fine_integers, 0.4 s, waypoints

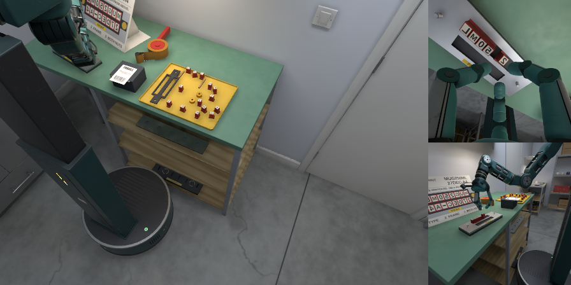R 398 395 994, 0 0 -100, 12 -99 0, 29, tips 0 -23 152, 20 11 152, -20 11 152. Base. Camera -354 -683 1836, 52 21 -82, 44 -90 5
39777,39540,99436,31337,1869,-3,2916,0,-2306,15240,1978,1142,15226,-1968,1136,15227,0,0,0

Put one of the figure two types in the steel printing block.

40046,38860,99510,29885,9585,102,2912,0,-2316,15239,1996,1133,15190,-1963,1114,15193,-2,0,-4
